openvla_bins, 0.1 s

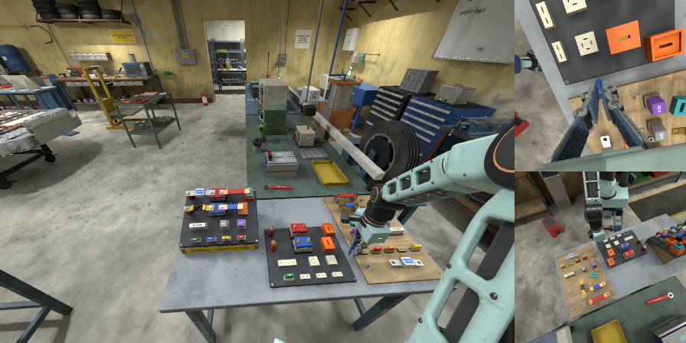R 366 295 645, 1 80 60, -6 -60 80, 8. Base. Camera 691, 0 -81 -59

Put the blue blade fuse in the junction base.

111 131 123 128 128 128 0 128 128 128
